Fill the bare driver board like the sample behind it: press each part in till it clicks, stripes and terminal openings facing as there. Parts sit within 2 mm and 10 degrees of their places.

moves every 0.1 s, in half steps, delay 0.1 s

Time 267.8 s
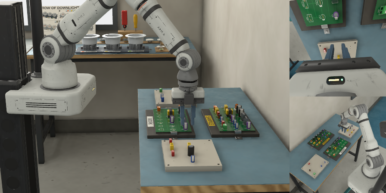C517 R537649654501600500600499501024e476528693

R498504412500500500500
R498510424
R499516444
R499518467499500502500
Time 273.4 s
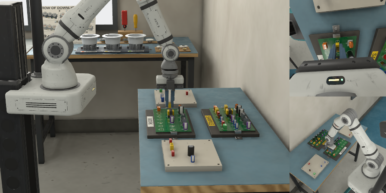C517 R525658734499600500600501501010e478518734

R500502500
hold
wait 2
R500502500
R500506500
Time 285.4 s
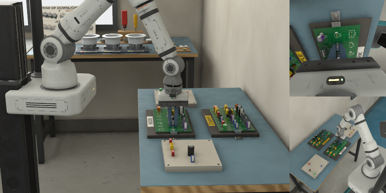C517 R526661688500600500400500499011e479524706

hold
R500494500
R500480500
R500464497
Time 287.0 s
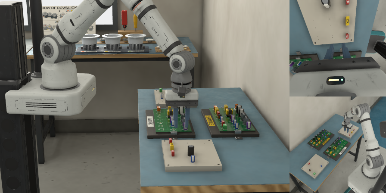C517 R531649649500600501400500498026e474529689

R514500396
R514500396
R513500398
R511504407
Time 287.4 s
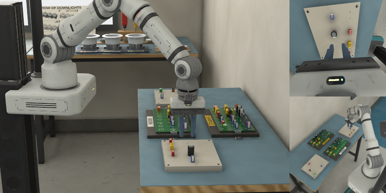C517 R535649627500600501400500498026e475540677

R511512421
R509516444
R505518466
R502514484
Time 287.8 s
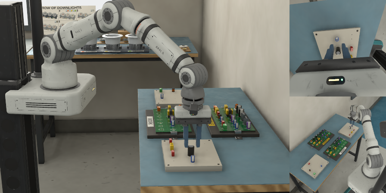C517 R537651609501600501400501498026e476554668

R500508493
hold
R500500500
hold
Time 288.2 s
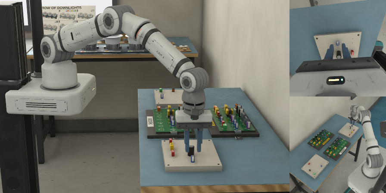C517 R537653608501600500400501498026e477556667

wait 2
R500512500
R500526500
R500536500
R500536500
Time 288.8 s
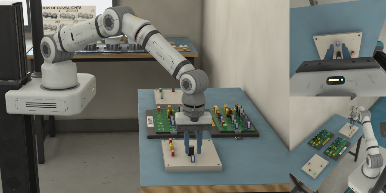C517 R537656608501600500400501498026e477558667

R500528500
R500516500
hold
hold
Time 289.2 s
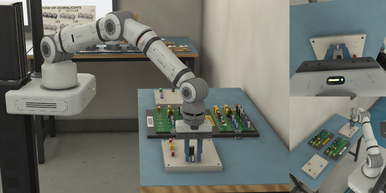C517 R537661608501600500400501498026e478561666

R500500500500500500474
hold
hold
hold
hold
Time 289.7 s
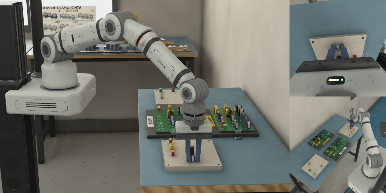C517 R537662608501600500400501498015e478561666

hold
hold
hold
R500484500
R499468502
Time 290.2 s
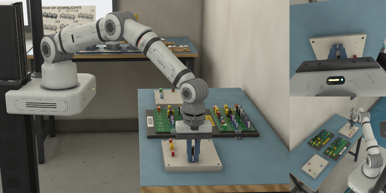C517 R537662608501600500400501498011e478561666

R499450504
R499440509
R497442525
R491454546
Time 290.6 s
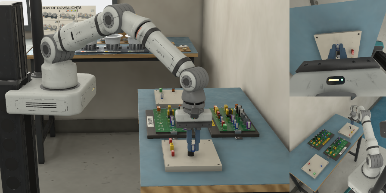C517 R537650610501600500400501498011e476552669

R490472572
R487488592
R484498607
R481500610
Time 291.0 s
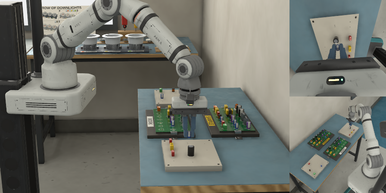C517 R535646625501600500400501498011e474541676

R483500611
R483500611
R482500613
R482498613
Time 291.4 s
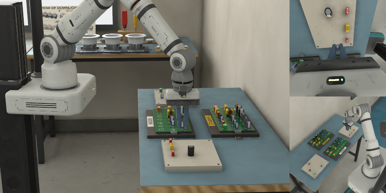C517 R531646649501600500400501498011e473528688

R484498610
R485502605
R485512588
R488524568
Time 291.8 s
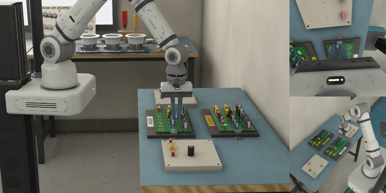C517 R527647671501600500400501498011e471520700

R495536541
R499544522
R500540507
R499532502
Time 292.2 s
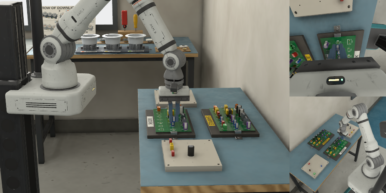C517 R526654679500600500400500499011e474521703

R500520500
R500512500
R500506500
hold
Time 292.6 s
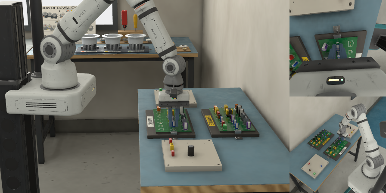C517 R526658679500600500400500499011e477524702

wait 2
R500502500
R500506500
R500510500
R500512500
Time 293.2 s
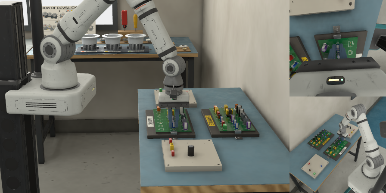C517 R526660679500600500400500499011e477525702

hold
hold
hold
R500506500
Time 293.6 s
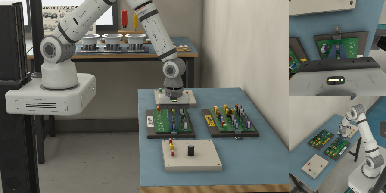C517 R526661679500600500400500499011e478525701

R500512500
R500516500
R500518500
R500514500
R500510500
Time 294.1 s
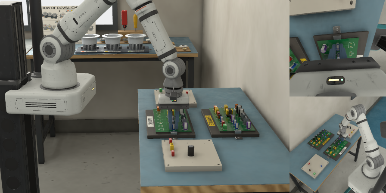C517 R526661679501600500400501499011e478526701

R500502500
R500498500
R500496500
hold
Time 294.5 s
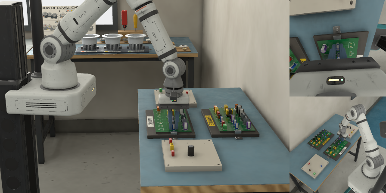C517 R526661679500600500400500499011e478525701

hold
R500496500500500500510
R500496500500500500507
hold
hold
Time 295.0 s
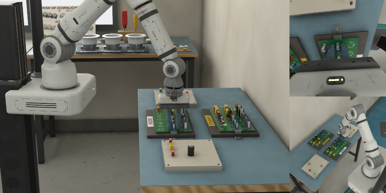C517 R526660679500600500400500499019e478525702

R500494500
R500480500
R500464497
R500452493
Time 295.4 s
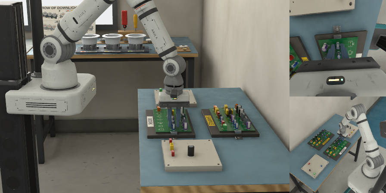C517 R526657679500600500400500499018e476523702

R503452480
R507464460
R510480438500500500517
R514492416
